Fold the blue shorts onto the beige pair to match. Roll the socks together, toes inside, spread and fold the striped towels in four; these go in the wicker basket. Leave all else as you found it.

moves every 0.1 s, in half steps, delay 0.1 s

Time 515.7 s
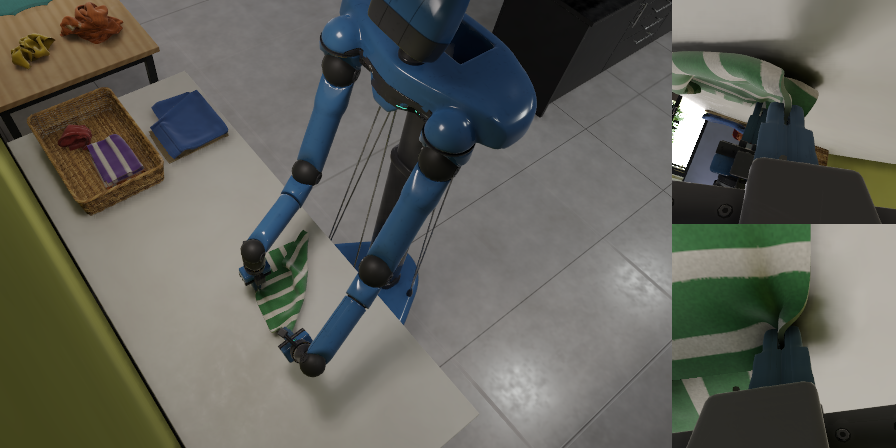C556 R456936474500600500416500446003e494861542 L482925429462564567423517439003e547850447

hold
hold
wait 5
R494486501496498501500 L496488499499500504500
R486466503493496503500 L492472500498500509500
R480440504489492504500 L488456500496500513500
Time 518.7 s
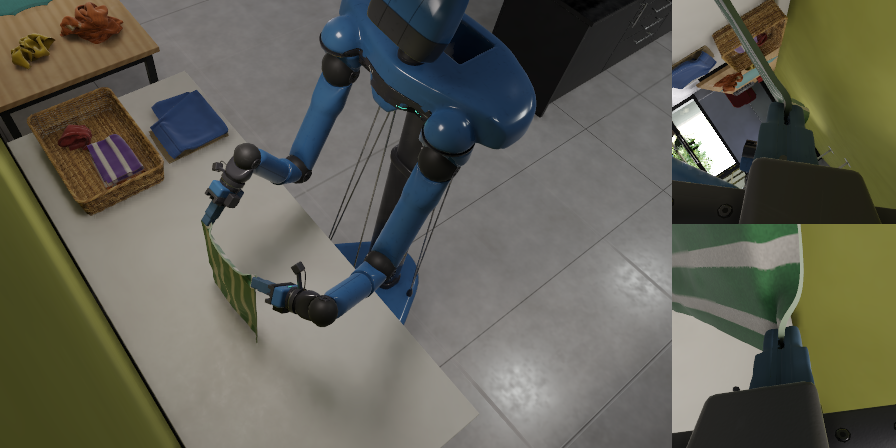C556 R423841475451571449444430456003e486860545 L461841429421535550442432455003e552858456

R498490500498500502500
hold
hold
hold
hold
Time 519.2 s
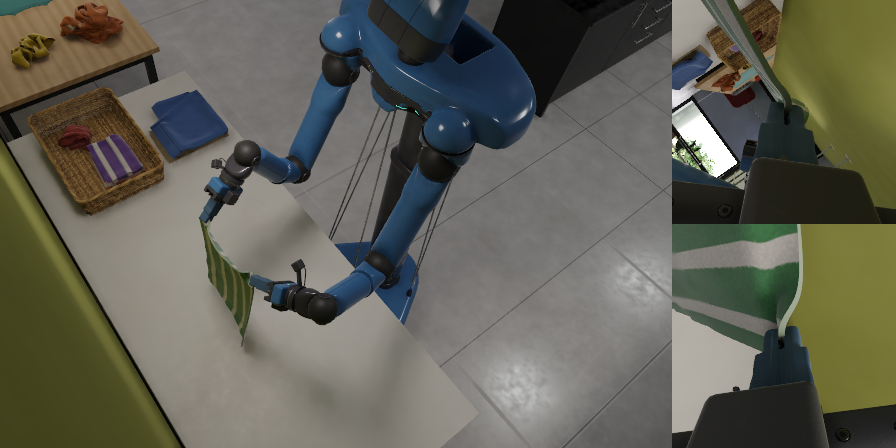C556 R422839475449569449445428457003e485859544 L461839429420534549443431456003e551857456

hold
hold
hold
hold
hold
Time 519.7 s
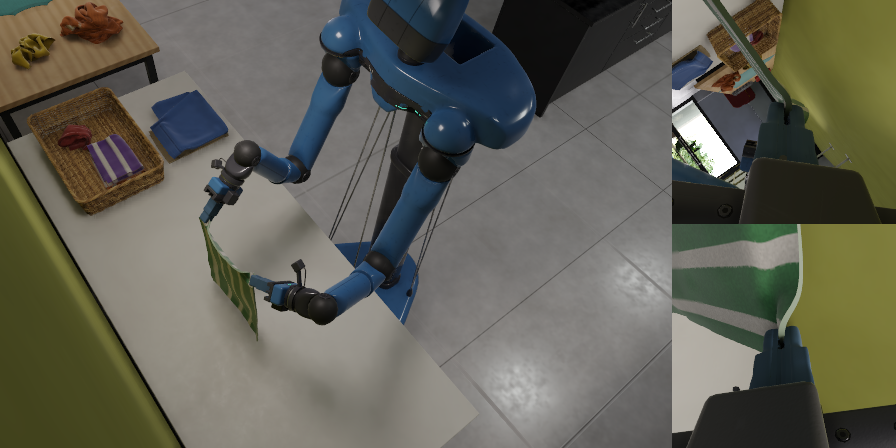C556 R422839475449569449445428457003e485859544 L461839429420534549443431456003e551857456

hold
hold
hold
R501514504500500500500 L504516501500498500500
R504530509502500498500 L509532504500498498500
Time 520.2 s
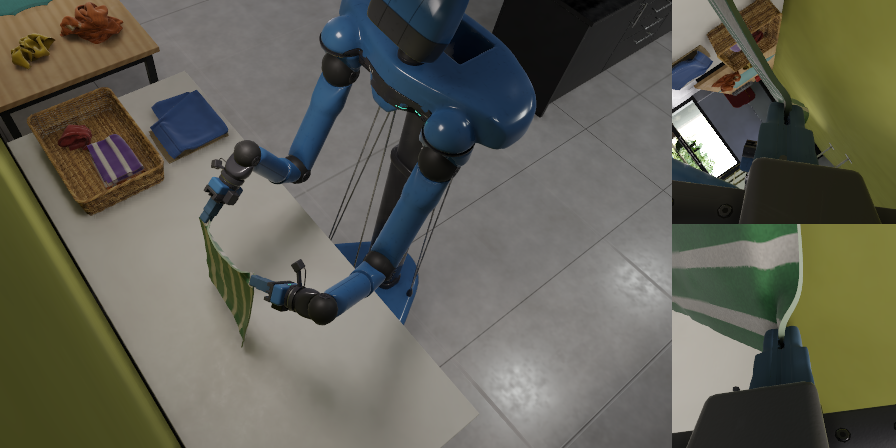C556 R422839475449569449445428457003e485859544 L461839429420534549443431456003e551857456

R516540519505500495500 L521544514501498496500
R528544531507500493500 L534548526503498493500
R540542539506500491500 L544546536505498493500
R547540544506502491500 L551540543504500491500
R550538545509502492500 L552538545504500491500
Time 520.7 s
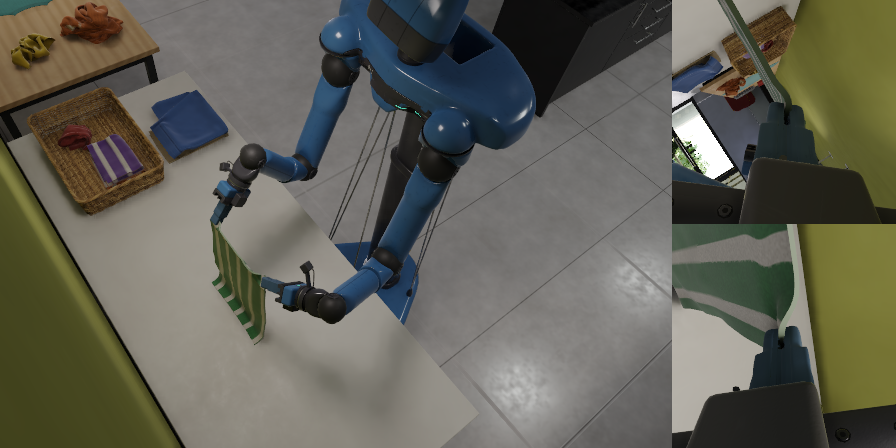C556 R430851482454575452441434454003e491864551 L469852436421537548440435452003e558863464

R549540543509500492500 L551540543504500491500
R547544542508500490500 L549544541506500489500
R545548540510500488500 L547546540506498489500
R542552539510500488500 L544550538504498487500
R540556539510500488500 L542556537505498483500
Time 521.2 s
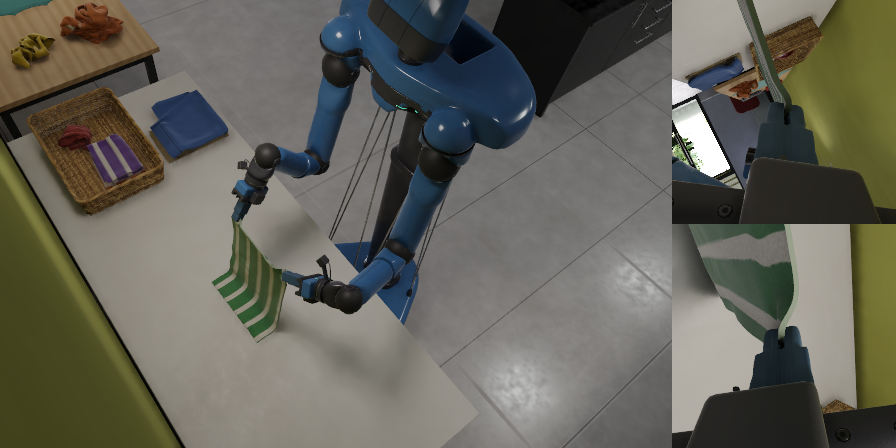C556 R443863494461582458435444449003e501869562 L483864447424543549435444449003e569870477

R540560539510500488500 L539558535505498483500
R540560537512500487500 L539558535505498483500
R539558535511500486500 L539558535505498483500
R539558535511500486500 L539558535505496483500
R538560537512500487500 L541558535504496481500
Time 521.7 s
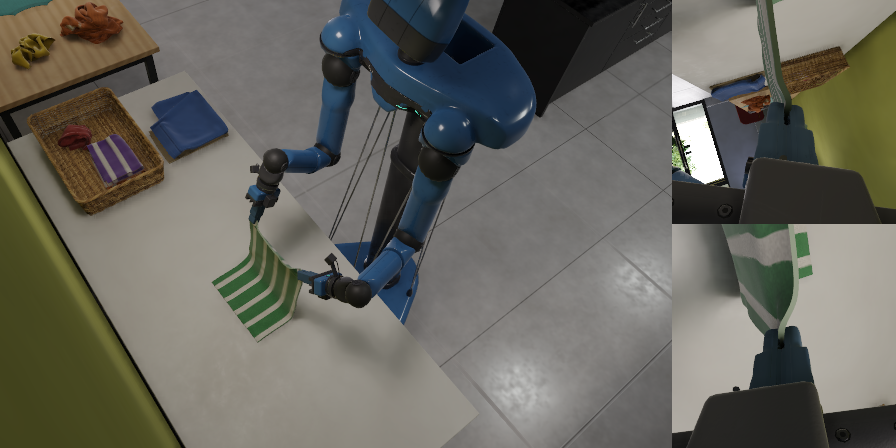C556 R454879504472590466429457444003e510872574 L494880457431552550428457445003e578872490

R540560537510500488500 L542556537504498481500
R540558537510500488500 L540556537503498483500
R540558537512500487500 L539558535503498483500
R540558537511500486500 L541558535504498481500
R539558535509500486500 L541558535504496481500
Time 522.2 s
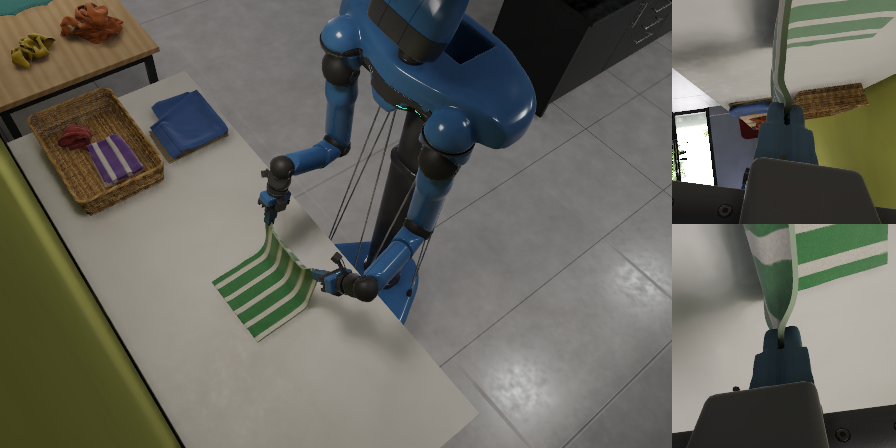C556 R465896514483596476425472440003e519872585 L505896467439561550424472442003e586872501

R538558535510500488500 L539558535505496483500
R540558537510500490500 L540556537505498483500
R542558539510500490500 L542554537502498481500
R540554539508500490500 L543554534502498479500
R540554539507500493500 L544554536502500479500
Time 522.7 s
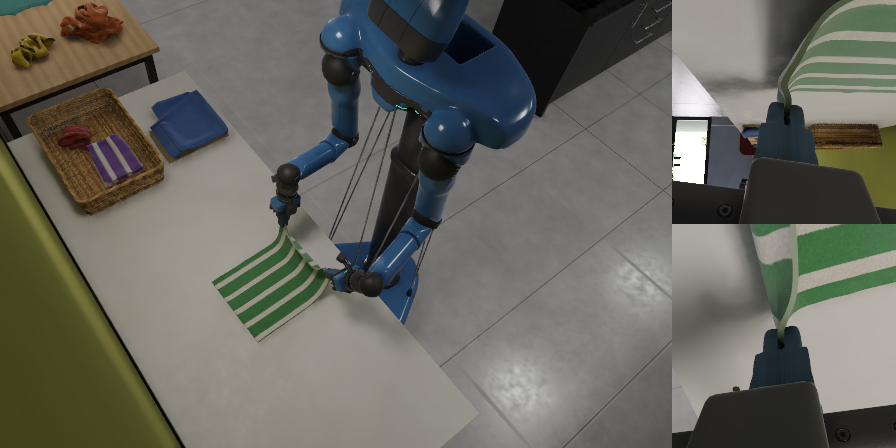C556 R477913524494599484422486439003e526870595 L516912478448569551422487439003e593870511

R540552539505500493500 L542554537500500480500
R542552539505500493500 L542554537500500480500
R540550537505500495500 L542550537500500482500
R532542530504500497500 L534540528499498486500
R523530522504500497500 L524528520500498488500
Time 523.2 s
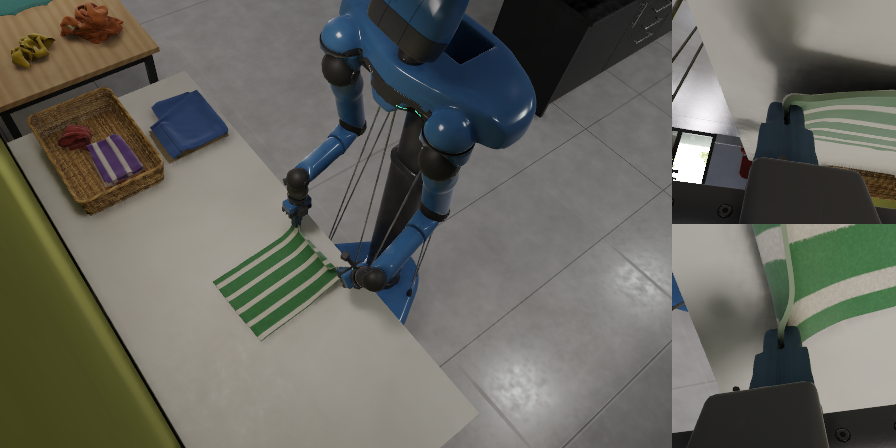C556 R488927534500599489422493438003e533867605 L528927488461576552421502438003e600867517

R513514512 L512514510500500492500
R502502502 L504504501
hold
hold
R490488492 L492486491500500502500
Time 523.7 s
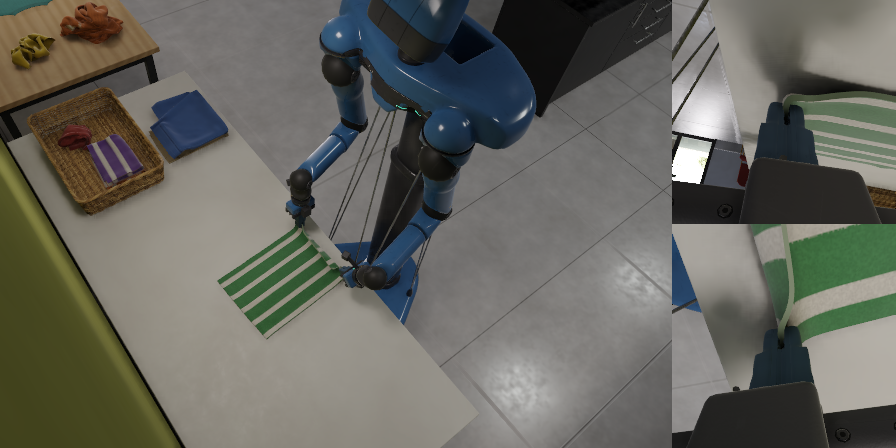C556 R490930536501599490422495438003e534865608 L530930490464578552422505438003e602867519

R480476483 L482474483501500504500
R470462471 L472462471503500507500
R462452463502500498500 L462454465506500509500
R457452459 L459450459506500509500
R455454460 L459452459503500507500
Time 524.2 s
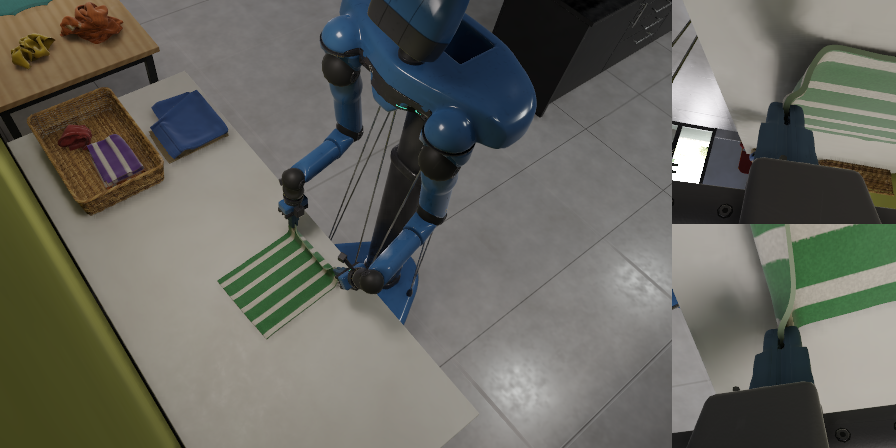C556 R483921529502599490422495438003e530868601 L523921483459574554422502438003e597869515

R455458458502500500500 L457458457503500507500
R453464456 L455464456505500505500
R450470453 L452470454505500503500
R448474451 L450474453503500504500
R448478451 L450478451
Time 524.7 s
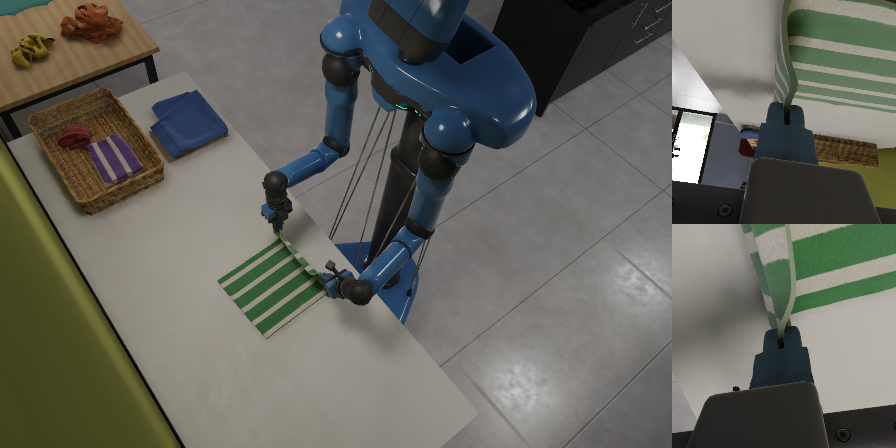C556 R470911517503600490422496438003e518872584 L510911471456569557421500438003e587872502

R448484451502500500500 L450482451502500502500
R448492451502500498500 L450490453
R448498453502502498500 L450500453502500500500
R448506453504500497500 L450508451502498498500
R450516453504500497500 L452516452501498496500
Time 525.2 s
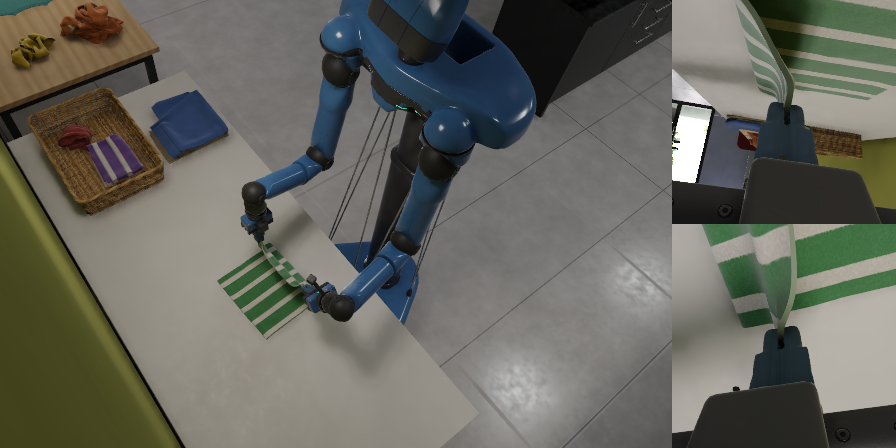C556 R455908503504600492421499438003e505871568 L496908458455567559421501438003e575872487

R450522453503500495500 L452522452501500494500
R450526455505500495500 L452526452499500494500
R450528455505500495500 L452528454499500494500
R453532456505500495500 L455532456499500494500
R455538460505500493500 L457538457498500492500
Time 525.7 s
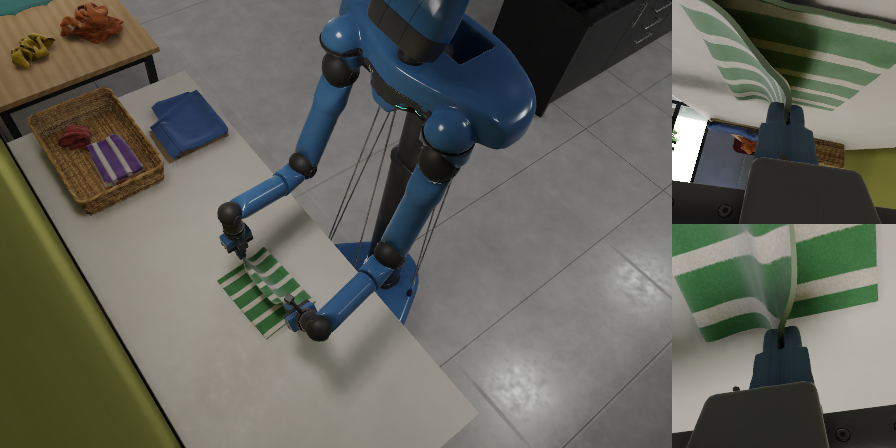C556 R441916490510599497422506438003e490865553 L482915445459569560421506439003e561867471

R458544463505500493500 L460544461498500492500
R463544467505500495500 L467546466497498493500
R470544471505500495500 L472544471497498493500
R475540476505500495500 L477538476497500493500
R480532481503502495500 L482532479497500494500
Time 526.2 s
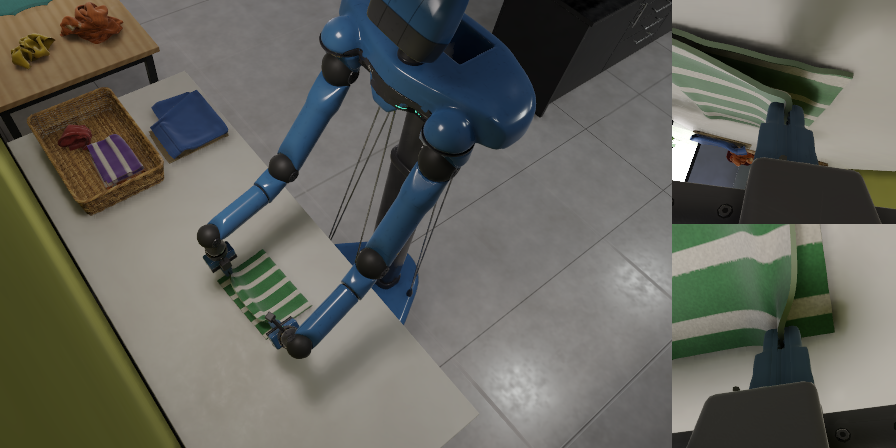C556 R431928481517599502423515438003e476852538 L472927436463572559422511438003e546856456

R486520489504500497500 L487522486497500494500
R493508497502500500500 L495510495
hold
hold
hold
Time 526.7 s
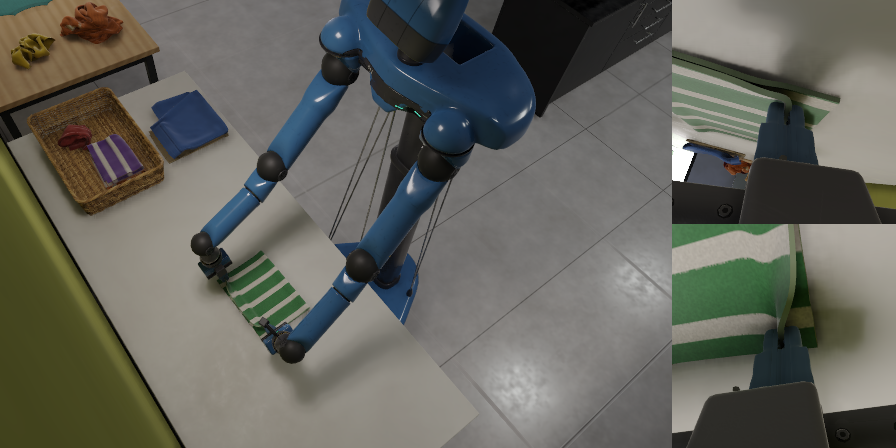C556 R428931478519598503422517439003e467840529 L470932434466574558422512438003e537846449

hold
hold
R500502500 L492500491494500509500
R498504502 L486500489487500517500
L491500494490500512500
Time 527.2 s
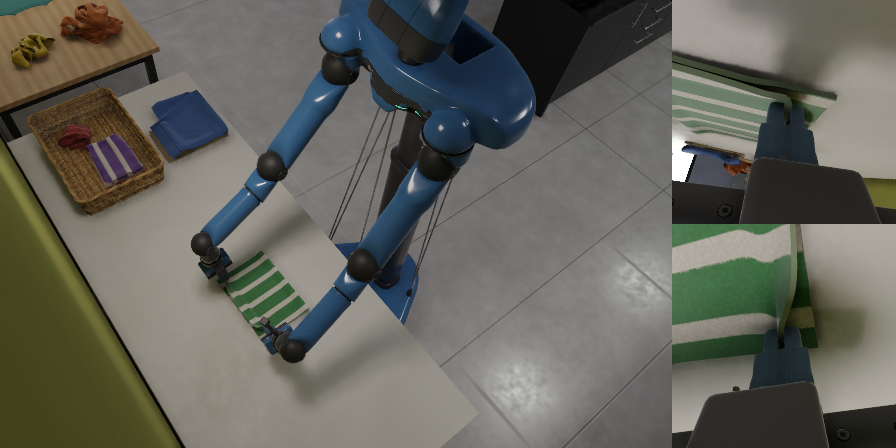C556 R428932479519598503423517439003e467840529 L469932433462574555422506438003e538847450

R500498502
L500498498
hold
R500500500500500500539 L500500498500500500540
hold
